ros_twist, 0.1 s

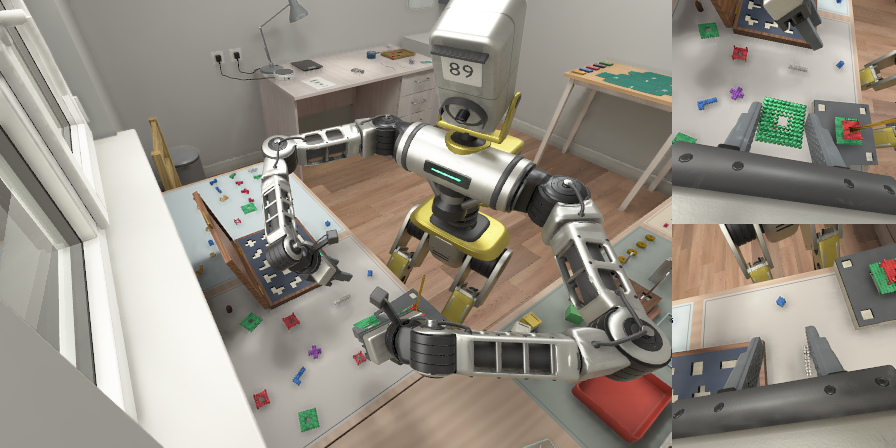R 342 -117 97, -69 14 -71, 20 98 1, 50. L 447 66 158, -23 -67 -71, -95 32 0, 52. Base. Camera 763 273 759, -54 -52 -66, -69 72 0

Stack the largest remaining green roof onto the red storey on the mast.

right_twist: {linear: {x: 0.007, y: -0.132, z: -0.033}, angular: {x: 0.00, y: 0.00, z: 0.00}}
right_gripper: {position: 0.050}
left_twist: {linear: {x: -0.191, y: 0.022, z: 0.133}, angular: {x: 0.01, y: 0.04, z: 0.25}}
left_gripper: {position: 0.044}
cmd_vel: {linear: {x: 0.000, y: 0.000}, angular: {z: 0.00}}
